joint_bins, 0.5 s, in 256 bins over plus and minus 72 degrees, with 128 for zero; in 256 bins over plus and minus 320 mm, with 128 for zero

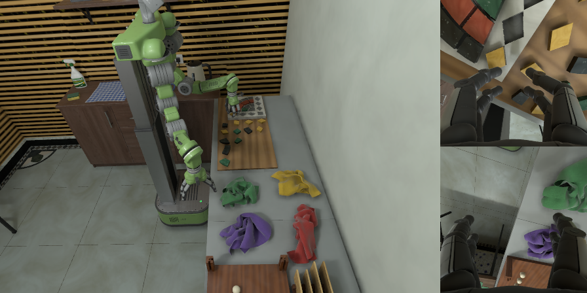R joints 68 -3 55 64 112 157 27, 244 -607 179, 0 0 -100, 96 28 0, 126, tips 18 -74 147, 18 74 147, -18 74 147, -18 -74 147. L joints -10 -22 49 79 129 135 -99, 425 136 78, 0 1 -100, 51 -86 -1, 38, tips 18 27 147, 18 -27 147, -18 -27 146, -18 27 147. Torso joints 803. Base. Camera 403 -1346 1129, -4 74 -68, 100 0 -6

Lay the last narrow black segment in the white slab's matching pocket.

128 128 128 128 128 128 128 255 128 128 128 128 128 128 128 128 128 128 128 128 105 110 128 139 135 117 100 77 128 128 128 128 128 128 128 128 128 128 128 128 128 128 128 128
